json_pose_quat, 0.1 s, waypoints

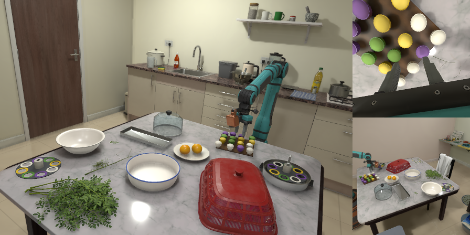R 472 107 116, 0 1 -100, 10 99 1, 48. Base. Camera 1602 875 654, -59 -73 -34, -79 60 9
{"arm": {"position": [0.472, 0.107, 0.116], "rotation": [0.002, 0.051, 0.999, 0.006], "gripper": 0.048}, "base": [0.000, 0.000, 0.000]}

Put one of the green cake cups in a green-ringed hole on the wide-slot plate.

{"arm": {"position": [0.467, 0.061, 0.078], "rotation": [0.001, 0.054, 0.999, 0.000]}}
